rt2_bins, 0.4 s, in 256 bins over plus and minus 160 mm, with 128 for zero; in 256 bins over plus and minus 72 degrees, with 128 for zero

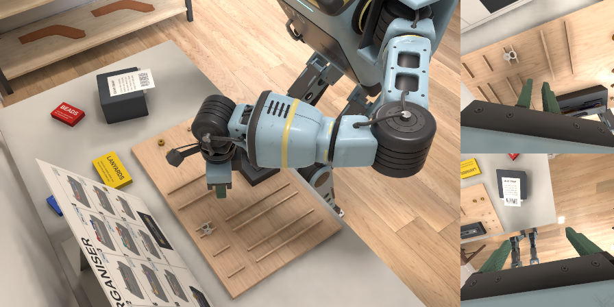R 438 -249 339, 0 0 -100, 0 -100 0, 110. L 537 252 72, -1 0 -100, -52 -85 1, 20. Base. Camera 800 732 860, -33 -54 -78, -84 55 -3

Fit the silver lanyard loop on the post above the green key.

0 128 128 128 128 128 128 0 171 155 119 128 128 174 169 128 128 128
